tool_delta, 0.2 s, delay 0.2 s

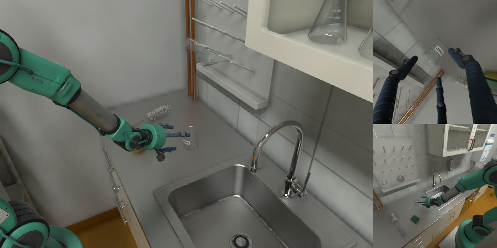R -61 735 1005, 56 50 66, -32 87 -38, 94. Camera 844, -2 55 83, 100 3 0

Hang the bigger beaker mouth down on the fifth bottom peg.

R500501526500500500500
